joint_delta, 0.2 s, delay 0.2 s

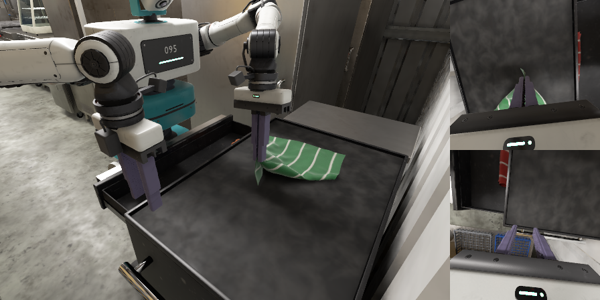R joints 118 66 -110 103 -76 92 -54, 439 -348 1053, 1 4 -100, 100 -1 1, 44. L joints 112 0 -111 70 -65 69 -27, 526 -70 1039, 13 -15 -98, -99 0 -14, 3. Torso joints 402. Base. Camera 780 -538 1382, -52 67 -53, 79 61 0

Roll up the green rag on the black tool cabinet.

L456448516386513512451499
